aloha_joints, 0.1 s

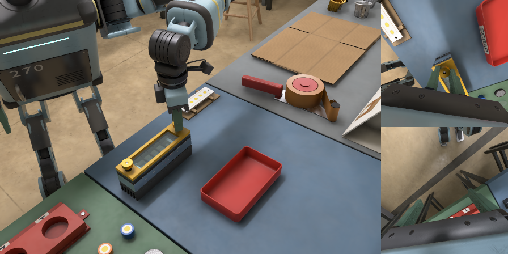R joints 139 47 -84 127 -72 97 -98, 394 -177 157, 0 0 -100, 0 100 0, 110. L joints 149 51 -112 107 -76 84 130, 505 265 108, 0 0 -100, 97 -22 0, 23. Torso joints 299. Base. Camera 1181 37 715, -70 27 -66, 40 91 -5
[2.606, 0.883, -1.954, 1.874, -1.319, 1.459, 2.267, 0.21, 2.423, 0.817, -1.473, 2.216, -1.255, 1.689, -1.714, 1.00, 0.299, 0.000, 0.000, 0.000]

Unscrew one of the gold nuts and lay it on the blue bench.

[2.646, 0.873, -1.999, 1.872, -1.296, 1.439, 2.713, 0.17, 2.426, 0.817, -1.471, 2.216, -1.252, 1.691, -1.714, 1.00, 0.297, 0.000, 0.000, 0.000]
